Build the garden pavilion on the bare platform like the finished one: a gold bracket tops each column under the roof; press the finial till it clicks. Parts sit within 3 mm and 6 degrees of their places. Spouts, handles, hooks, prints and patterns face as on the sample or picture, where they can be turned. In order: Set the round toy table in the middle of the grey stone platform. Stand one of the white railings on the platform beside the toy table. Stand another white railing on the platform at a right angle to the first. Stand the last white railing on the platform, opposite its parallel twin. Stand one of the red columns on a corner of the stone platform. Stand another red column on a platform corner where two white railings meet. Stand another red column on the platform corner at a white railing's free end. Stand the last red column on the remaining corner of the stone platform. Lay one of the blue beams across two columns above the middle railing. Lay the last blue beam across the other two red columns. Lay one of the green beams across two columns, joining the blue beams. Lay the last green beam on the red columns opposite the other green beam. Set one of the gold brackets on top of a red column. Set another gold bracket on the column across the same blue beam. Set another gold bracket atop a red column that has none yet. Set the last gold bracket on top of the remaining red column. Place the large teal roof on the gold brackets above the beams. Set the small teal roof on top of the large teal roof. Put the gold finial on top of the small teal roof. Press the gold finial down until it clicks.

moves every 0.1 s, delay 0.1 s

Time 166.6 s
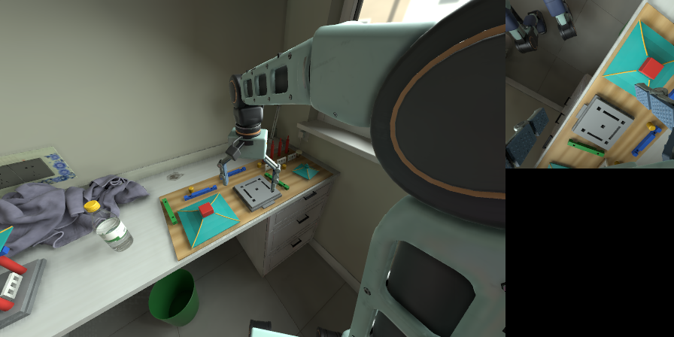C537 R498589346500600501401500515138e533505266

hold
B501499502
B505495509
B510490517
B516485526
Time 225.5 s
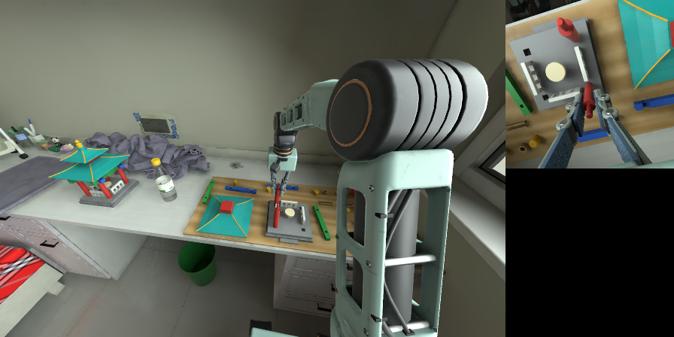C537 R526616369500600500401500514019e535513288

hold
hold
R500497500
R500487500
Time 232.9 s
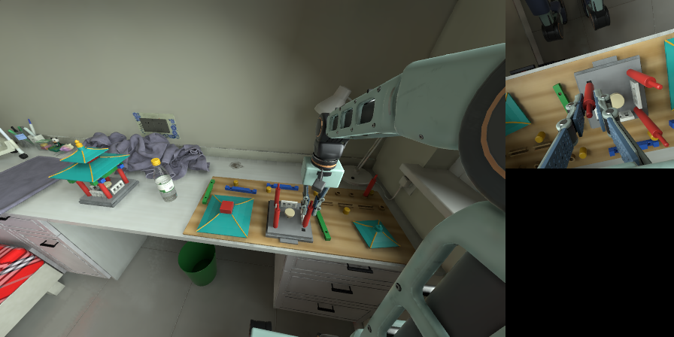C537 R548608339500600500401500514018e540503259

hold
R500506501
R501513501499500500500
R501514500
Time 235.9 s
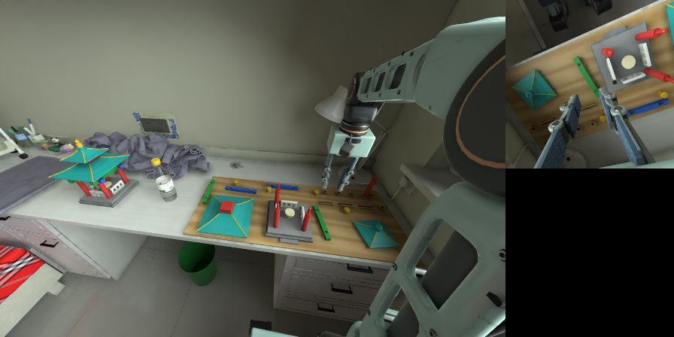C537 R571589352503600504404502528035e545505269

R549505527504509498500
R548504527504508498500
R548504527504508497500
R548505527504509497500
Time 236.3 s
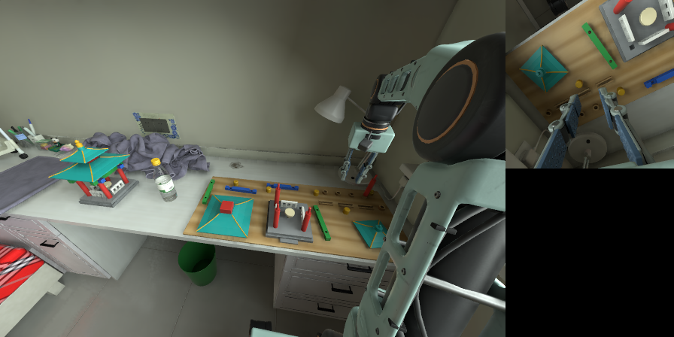C537 R592590364506600507409502540035e552510282

R548505527504509498500
R548504527505508498500
R548504527505508498500
R547505526505508498500
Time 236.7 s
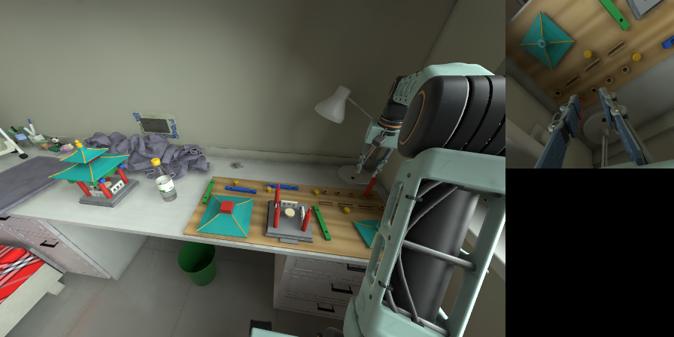C537 R610592374509599511414502551035e559517291

R543510524504508499500
R536513520503507499500
R525516515503504499500
R514516509502502499500
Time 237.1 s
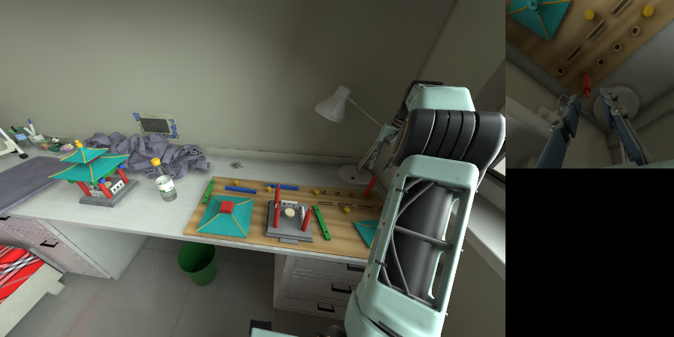C537 R629596384512598515420500560035e570529303

R506509504
R502503502501501499500
hold
hold
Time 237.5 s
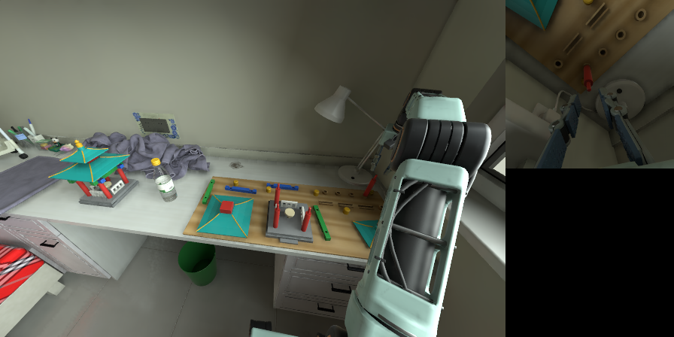C537 R633600387513598516422500562035e572532305

R499513500
R499526500
R499534500
R499534500
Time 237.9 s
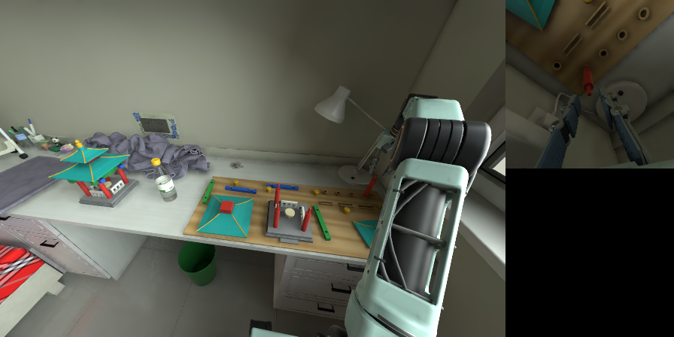C537 R633607387513598516422500562035e572533305

R500529500
R500522500
R500511500
hold
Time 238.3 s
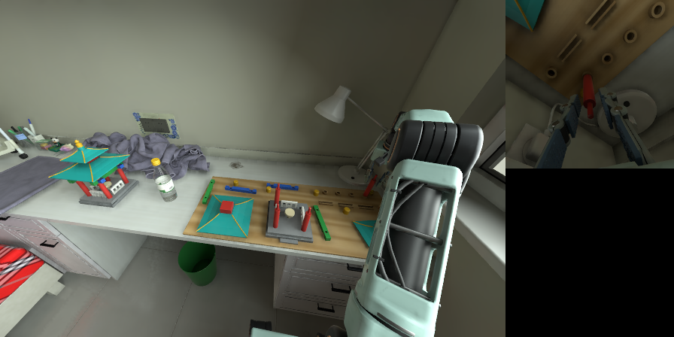C537 R633618387513598516422500562035e572534306

hold
R500500500500500500465
hold
hold
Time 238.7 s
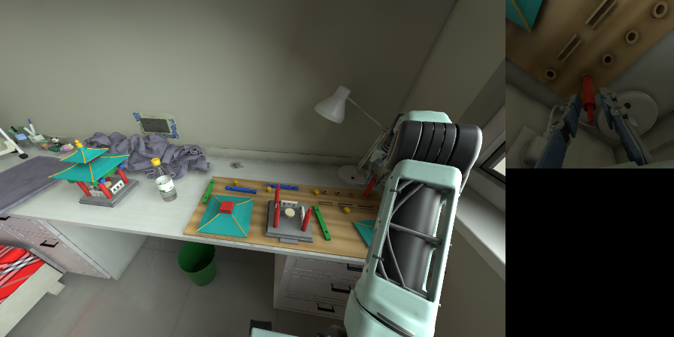C537 R633619387513598516422500562031e572534306

hold
hold
hold
R500499500
R500491500
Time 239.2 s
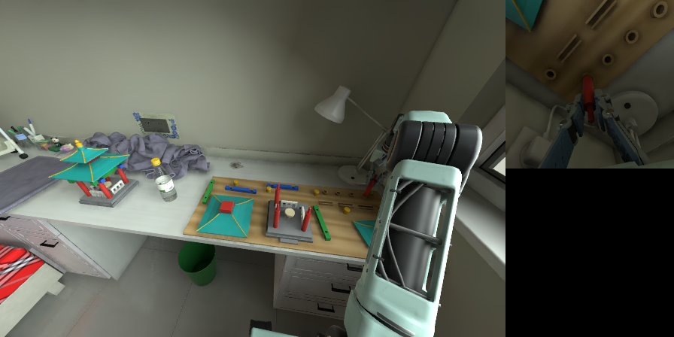C537 R633619387513598516422500562018e572534306

R499481500
R495470498
R489465497
R476469493
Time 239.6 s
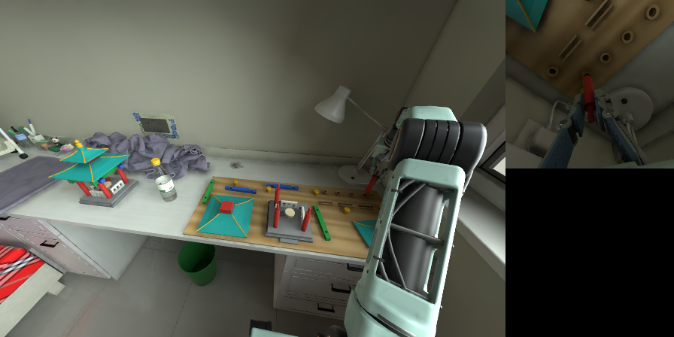C537 R632612387513598517422500562018e571532305

R463479490
R453485488
R449488486
R446490485
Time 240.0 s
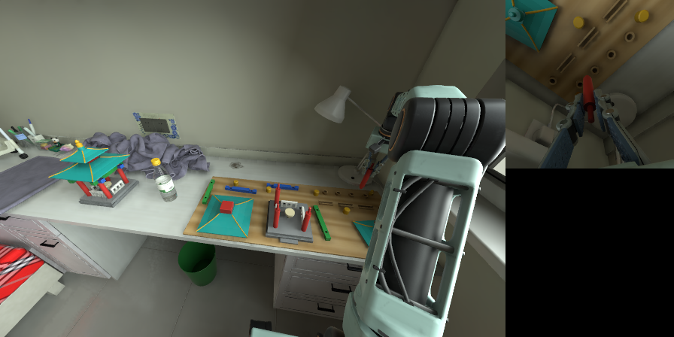C537 R614601382513598517422500562018e558519295

R447490485
R446490485
R446489485
R446489485
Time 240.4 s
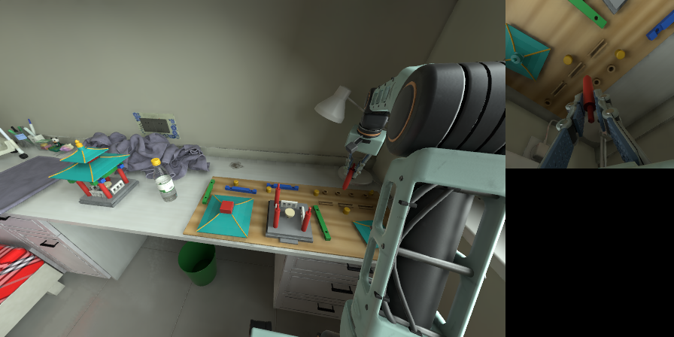C537 R594597376513598517422500562018e549512286

R448490486
R447490486
R448492486499499500500
R453500487
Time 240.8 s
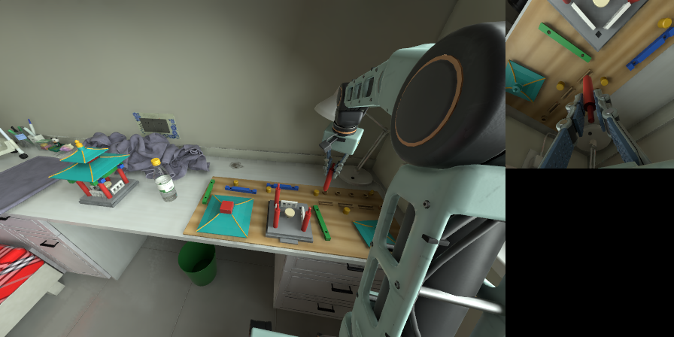C537 R571592370513598517422500562018e542507274

R459510489
R472524492
R483534495
R492532498
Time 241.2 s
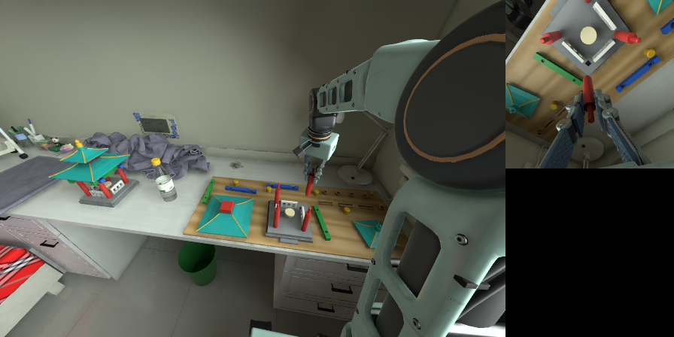C537 R553599365513598516421500562018e538505270

R497525499
R500514500
hold
hold
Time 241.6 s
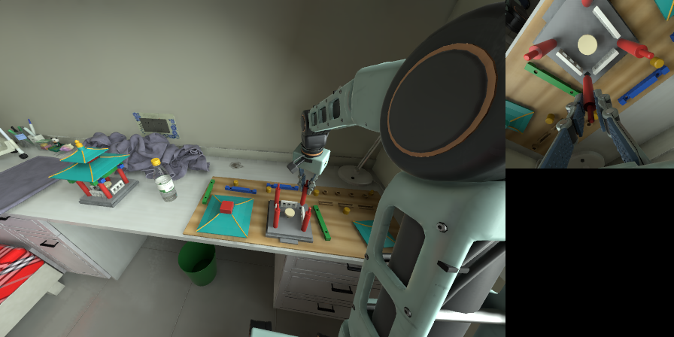C537 R551608364513598516421500562018e538506272

hold
hold
R500506501
R501513501
R501514500
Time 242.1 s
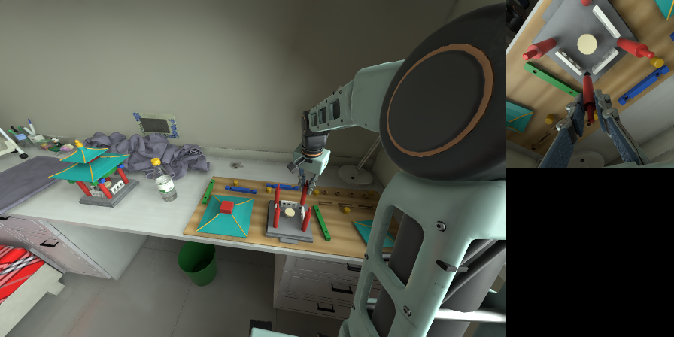C537 R551608364513598517421500562018e538506273

R500511500501500501500
R500510500
R500510500
R500511500
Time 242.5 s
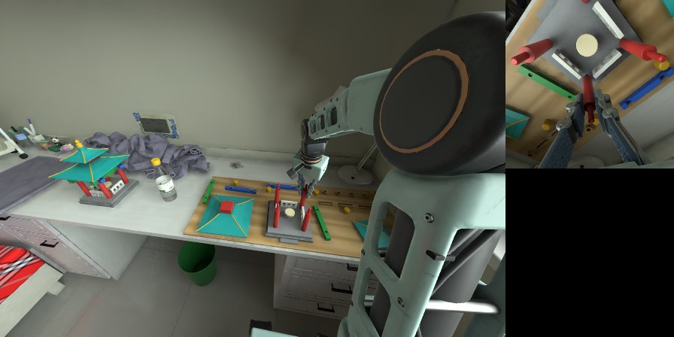C537 R552614365512598517421499562018e538507274

R500512500
hold
hold
R499503499
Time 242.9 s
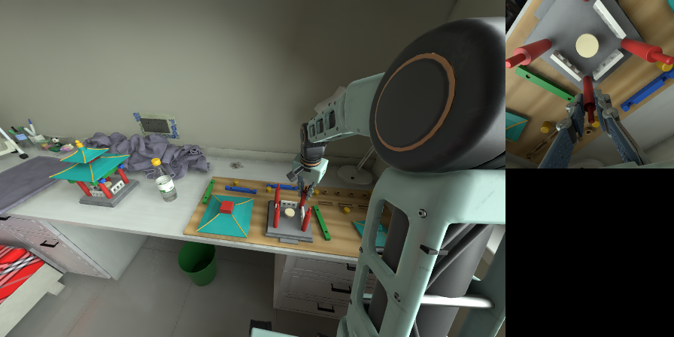C537 R552616365512598518421499562018e538507276

R499500499499500500517
hold
R500499500
hold
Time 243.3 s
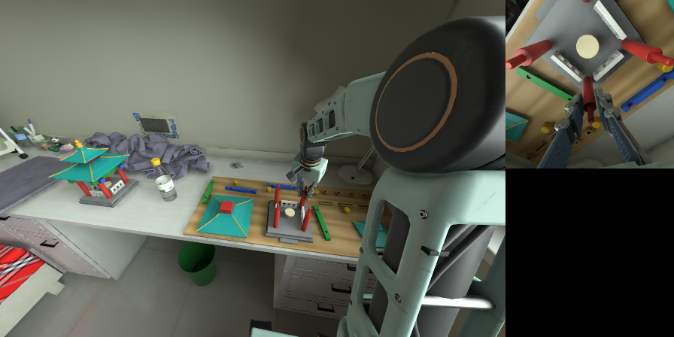C537 R551616364512598517421499562027e538507275

R500498500
R500487500
R500473501
R500460500
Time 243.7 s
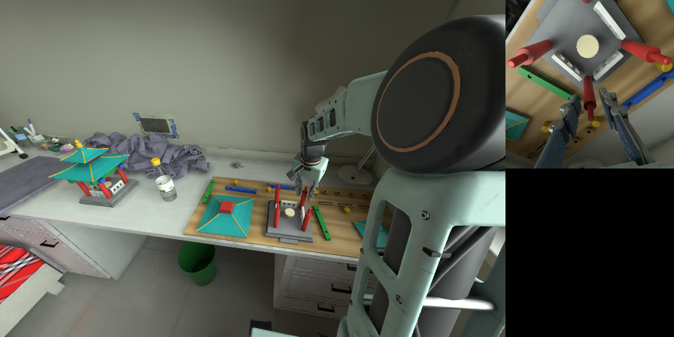C537 R552613364512598517421499562035e538507274

R500453501500501500500
R498454505500504501500
R496462510499508502500
R495477516499512503500
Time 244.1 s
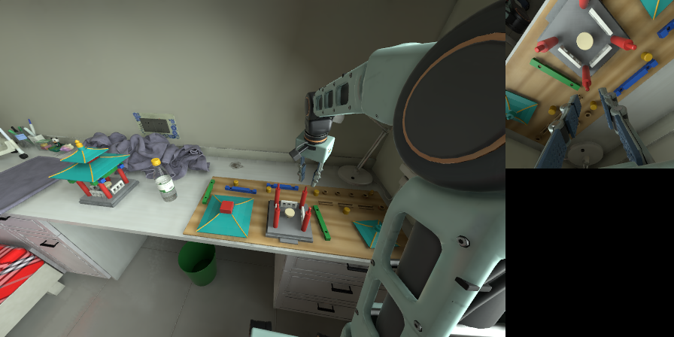C537 R551592366512598517424498565035e538505270

R493491521499516504500
R492508523499517504500
R492521523499517504500
R492528522499518504500
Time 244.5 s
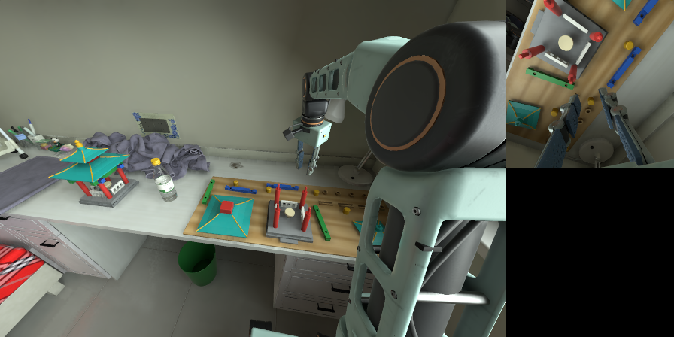C537 R548591374510599512441496581035e537509281

R492531523499518504500
R492531523499518504500
R492530523499518504500
R492530522499517503500
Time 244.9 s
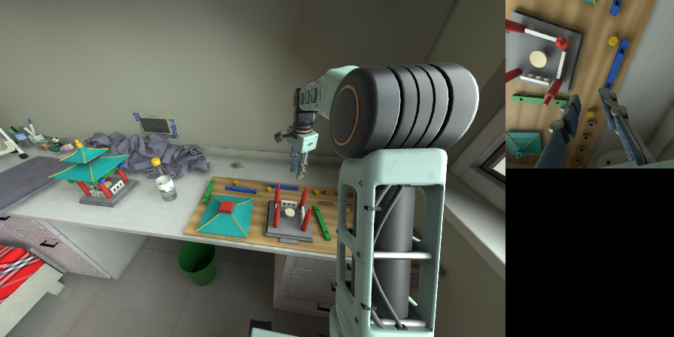C537 R545602383507599508463495593035e536515292

R492531522499517503500
R492531523498518503500
R493530523498518503500
R492529522499517503500
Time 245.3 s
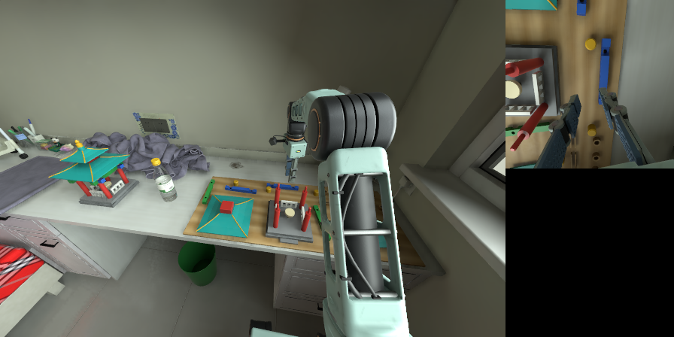C537 R541616393503600503489497599035e534525306

R493527519499515502500
R495523514499512501500
R497519510499508501500
R498511505
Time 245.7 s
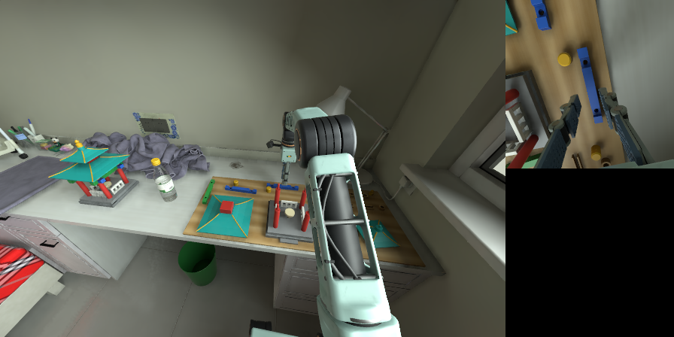C537 R538628402500600500513500599035e533538318

hold
R500500499501500500500
hold
R500500500
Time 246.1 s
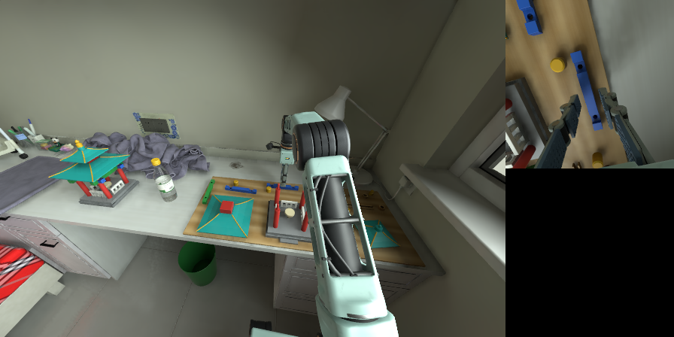C537 R538630403500600500515500599035e532538318

R500501500
R500508499
R499515498
R499517499
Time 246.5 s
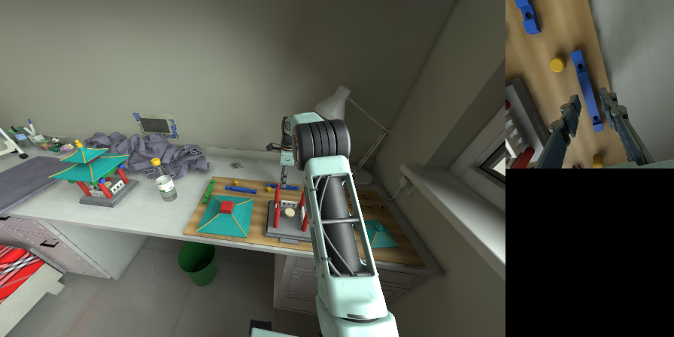C537 R538633403500600500515500599035e532538318

R500513499
R500507500
hold
R500500500
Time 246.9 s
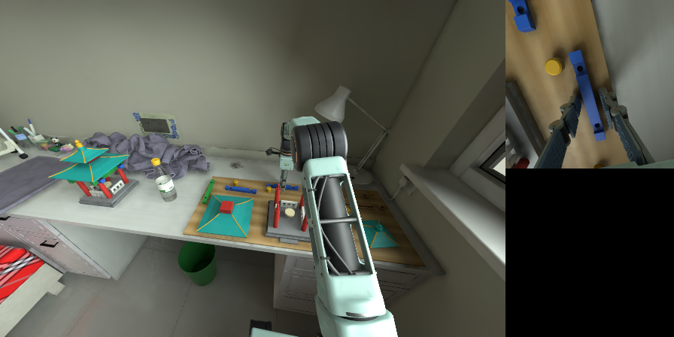C537 R538637402500600500515500599035e532540319

R500500500500500500465
hold
hold
hold
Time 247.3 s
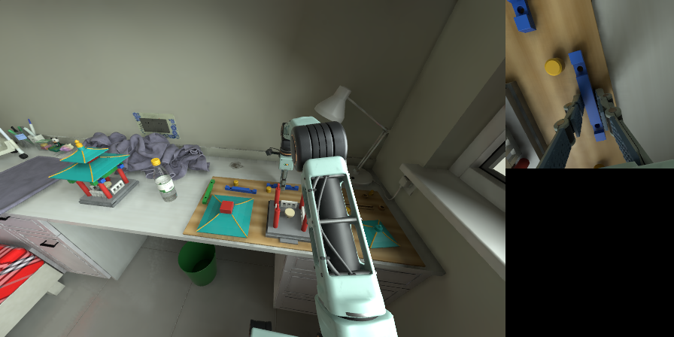C537 R537637402500600500515500599018e532540319

hold
hold
R501498500
R501489499
R500478498
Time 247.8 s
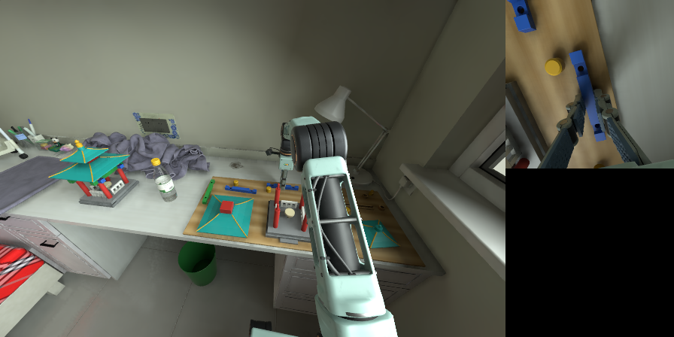C537 R538637402500600500515500599017e532539319

R500465494
R500458490
R501453487
R501453486
